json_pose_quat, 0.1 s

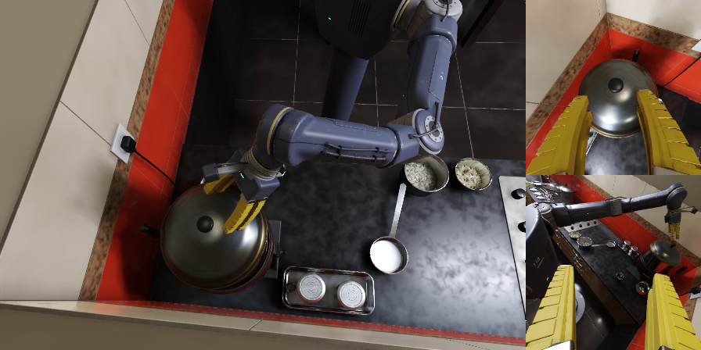R 320 -211 649, 24 84 -50, 97 -18 17, 110. L 841 184 521, 60 -23 -77, -36 -93 0, 75. Camera 892 401 1157, -24 -29 -93, -66 75 -7
{"right": {"position": [0.320, -0.211, 0.649], "rotation": [0.263, -0.637, -0.585, -0.428], "gripper": 0.110}, "left": {"position": [0.841, 0.184, 0.521], "rotation": [0.063, 0.924, -0.173, 0.335], "gripper": 0.075}}

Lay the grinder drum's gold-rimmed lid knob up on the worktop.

{"right": {"rotation": [0.263, -0.637, -0.585, -0.429]}, "left": {"position": [0.853, 0.181, 0.520], "rotation": [0.059, 0.926, -0.160, 0.336], "gripper": 0.074}}
